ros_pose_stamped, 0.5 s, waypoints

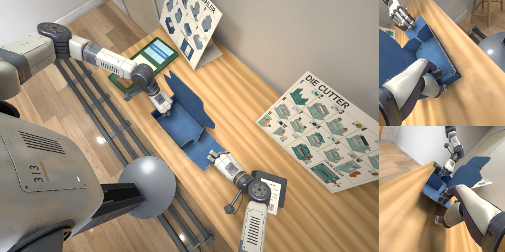R 441 -217 56, 0 39 -92, -1 92 39, 41, tips 15 19 124, 24 75 125, 6 75 126, -10 41 65, -22 39 59. L 413 133 30, 0 16 -99, -3 99 16, 4, tips 15 -33 125, 22 -51 122, 6 -52 124, -10 -43 54, -22 -41 51. Base. Camera 345 -238 798, 15 28 -95, 77 -64 -7
right_pose: {position: {x: 0.4406, y: -0.2171, z: 0.0563}, orientation: {x: 0.008, y: -0.980, z: -0.199, w: 0.000}}
right_gripper: {position: 0.0411}
right_thumb: {thumb_x: 0.0150, thumb_y: 0.0189, thumb_z: 0.1243}
right_index: {index_x: 0.0239, index_y: 0.0748, index_z: 0.1251}
right_middle: {middle_x: 0.0059, middle_y: 0.0752, middle_z: 0.1257}
right_ring: {ring_x: -0.0102, ring_y: 0.0411, ring_z: 0.0652}
right_little: {little_x: -0.0216, little_y: 0.0394, little_z: 0.0585}
left_pose: {position: {x: 0.4130, y: 0.1327, z: 0.0300}, orientation: {x: -0.016, y: 0.997, z: 0.079, w: 0.000}}
left_gripper: {position: 0.0036}
left_thumb: {thumb_x: 0.0150, thumb_y: -0.0330, thumb_z: 0.1246}
left_index: {index_x: 0.0218, index_y: -0.0514, index_z: 0.1222}
left_middle: {middle_x: 0.0057, middle_y: -0.0518, middle_z: 0.1239}
left_ring: {ring_x: -0.0103, ring_y: -0.0433, ring_z: 0.0540}
left_little: {little_x: -0.0220, little_y: -0.0414, little_z: 0.0512}
base: {forward: 0.0000, left: 0.0000, turn_left: 0.000}

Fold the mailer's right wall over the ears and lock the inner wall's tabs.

right_pose: {position: {x: 0.4415, y: -0.1871, z: 0.0615}, orientation: {x: 0.010, y: -0.951, z: -0.310, w: 0.000}}
right_gripper: {position: 0.0414}
right_thumb: {thumb_x: 0.0151, thumb_y: 0.0194, thumb_z: 0.1244}
right_index: {index_x: 0.0240, index_y: 0.0741, index_z: 0.1256}
right_middle: {middle_x: 0.0059, middle_y: 0.0751, middle_z: 0.1257}
right_ring: {ring_x: -0.0102, ring_y: 0.0402, ring_z: 0.0657}
right_little: {little_x: -0.0209, little_y: 0.0394, little_z: 0.0594}
left_pose: {position: {x: 0.4110, y: 0.1350, z: 0.0240}, orientation: {x: -0.018, y: 0.997, z: 0.079, w: -0.007}}
left_gripper: {position: 0.0000}
left_thumb: {thumb_x: 0.0193, thumb_y: -0.0687, thumb_z: 0.1075}
left_index: {index_x: 0.0208, index_y: -0.0443, index_z: 0.1189}
left_middle: {middle_x: 0.0048, middle_y: -0.0373, middle_z: 0.1163}
left_ring: {ring_x: -0.0107, ring_y: -0.0430, ring_z: 0.0563}
left_little: {little_x: -0.0214, little_y: -0.0414, little_z: 0.0512}
base: {forward: 0.0001, left: 0.0000, turn_left: 0.000}
